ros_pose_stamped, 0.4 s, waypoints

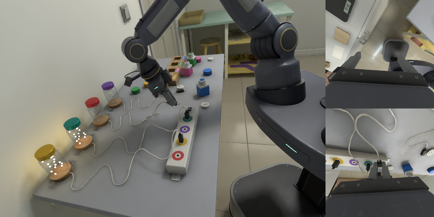R 440 -209 922, -36 4 -93, -22 -98 5, 12. L 333 338 1074, 0 0 -100, 0 -100 0, 110. Base. Camera 542 347 1296, -9 -81 -58, -95 24 -19
right_pose: {position: {x: 0.4396, y: -0.2093, z: 0.9222}, orientation: {x: 0.977, y: -0.111, z: -0.184, w: 0.002}}
right_gripper: {position: 0.0119}
left_pose: {position: {x: 0.3334, y: 0.3382, z: 1.0735}, orientation: {x: 1.000, y: 0.000, z: -0.001, w: 0.000}}
left_gripper: {position: 0.1100}
base: {forward: 0.0000, left: 0.0000, turn_left: 0.000}

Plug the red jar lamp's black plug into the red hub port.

right_pose: {position: {x: 0.4539, y: -0.1363, z: 0.9964}, orientation: {x: 0.986, y: -0.161, z: 0.018, w: 0.042}}
right_gripper: {position: 0.0000}
left_pose: {position: {x: 0.3337, y: 0.3384, z: 1.0735}, orientation: {x: 1.000, y: 0.000, z: -0.001, w: 0.000}}
base: {forward: 0.0001, left: 0.0000, turn_left: 0.000}
